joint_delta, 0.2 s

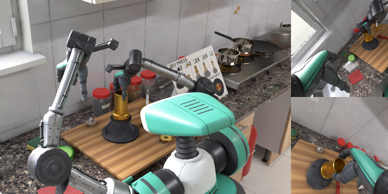R joints 122 38 -72 94 70 -107 67, 572 -156 245, -1 0 -100, 95 -33 -1, 49, tips 16 16 124, 24 80 125, 6 80 125, -10 42 56, -22 42 51. L joints 155 46 -73 87 108 -110 35, 402 182 444, 0 -1 -100, -96 29 -1, 96, tips 15 12 123, 21 -106 124, 4 -106 125, -13 -107 122, -28 -104 102. Torso joints 154. Base. Camera -456 780 972, 61 -64 -47, -71 -70 4

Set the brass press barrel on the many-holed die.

R515508482506513509505486t500511499i499495500m500494499r500501499l500500500 L502498501498500499501500 B500500500
